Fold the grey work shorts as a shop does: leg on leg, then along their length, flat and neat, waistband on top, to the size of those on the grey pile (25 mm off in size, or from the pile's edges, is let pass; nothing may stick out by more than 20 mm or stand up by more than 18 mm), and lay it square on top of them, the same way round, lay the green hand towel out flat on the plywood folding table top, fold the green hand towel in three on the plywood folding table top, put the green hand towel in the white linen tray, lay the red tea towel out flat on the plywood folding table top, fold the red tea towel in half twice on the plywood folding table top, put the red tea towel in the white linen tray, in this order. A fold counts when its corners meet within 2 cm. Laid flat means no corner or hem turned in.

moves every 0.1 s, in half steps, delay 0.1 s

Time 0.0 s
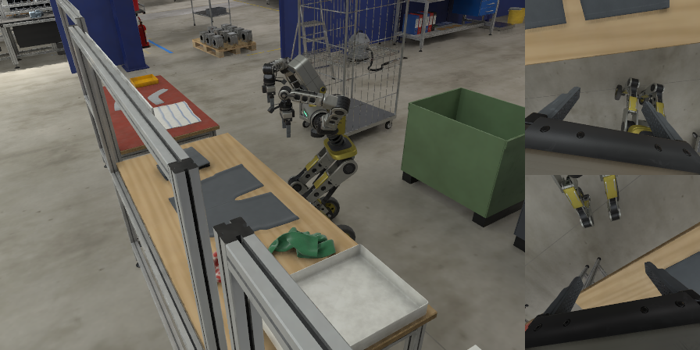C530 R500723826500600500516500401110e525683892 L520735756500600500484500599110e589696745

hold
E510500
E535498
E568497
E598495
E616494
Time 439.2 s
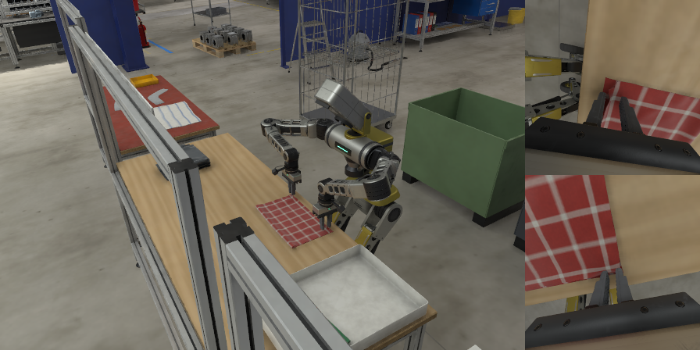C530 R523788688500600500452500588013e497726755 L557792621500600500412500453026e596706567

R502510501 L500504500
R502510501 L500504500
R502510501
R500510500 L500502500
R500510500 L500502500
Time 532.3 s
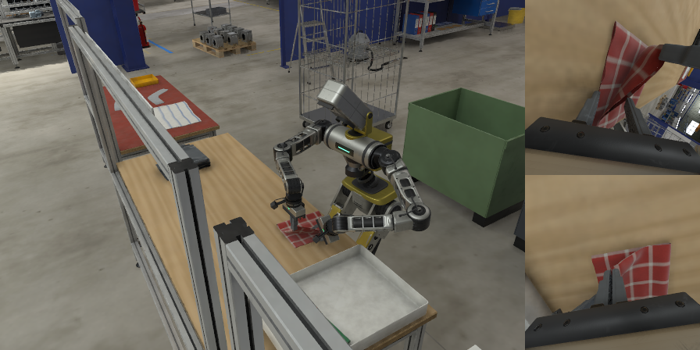C530 R521778603500600500452500588002e513724675 L545787605466570563467428561044e635739565

L494500513
L493500514
L493502514
L494502513
L494500513
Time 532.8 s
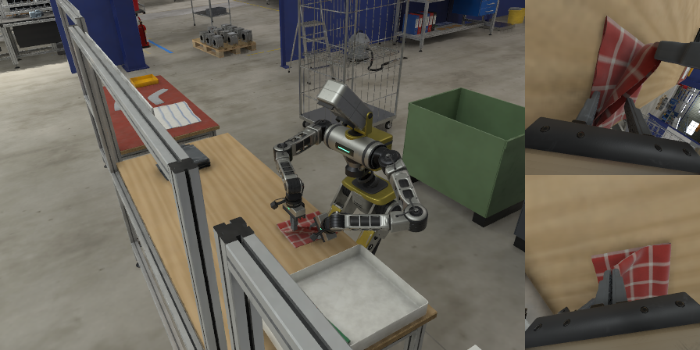C530 R521778603500600500452500588002e513724675 L543787609466570563467428561044e633740565

L494500513
L497500512
L502500511
L508500510
L512500508
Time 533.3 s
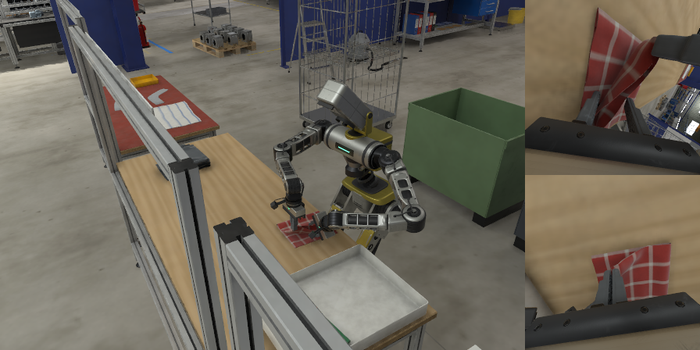C530 R521778603500600500452500588002e513724675 L542787612466570563467428561044e632741565

L513500509
L513500509
L513500506
L514500507
L514500507
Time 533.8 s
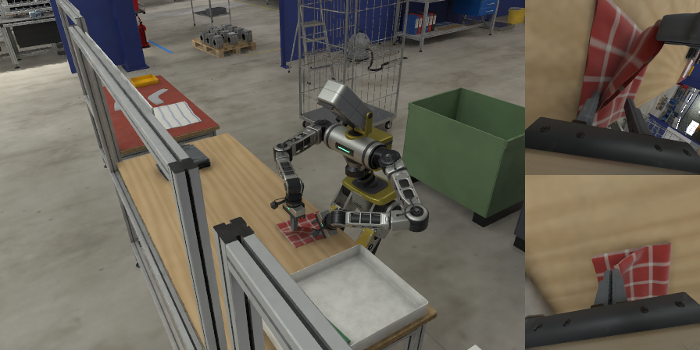C530 R521778603500600500452500588002e513724675 L546787615466570563467428561044e634740565

L513500506
L513500506
L514500507
L514500507
L514500505
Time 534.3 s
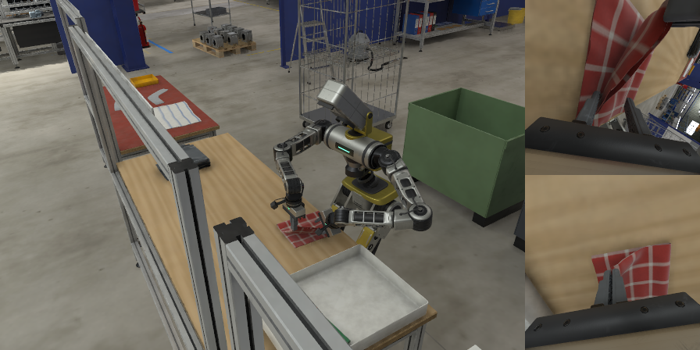C530 R521778603500600500452500588002e513724675 L549787617466570563467428561044e638740565

L513500506
L513500506
L514500505
L514500505
L508500503
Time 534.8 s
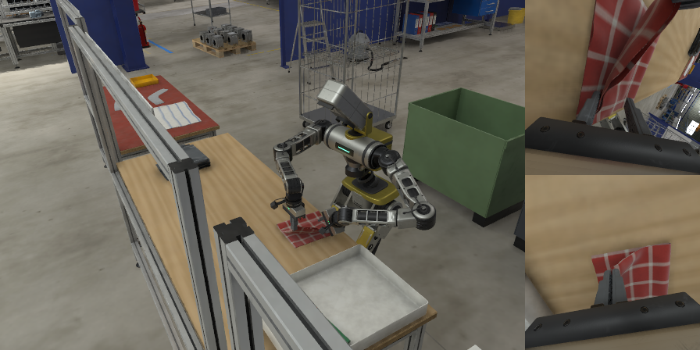C530 R521778603500600500452500588002e513724675 L553787618466570563467428561044e641739566

hold
hold
hold
L501502503501500498491
L501506503501500498482
L500508500
